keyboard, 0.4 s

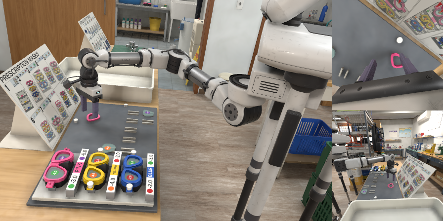R -252 551 983, 0 100 0, -75 0 66, 65. Base. Camera 619, 5 46 89, 99 -11 0

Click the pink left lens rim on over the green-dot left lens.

> d1 f20 w40 e1
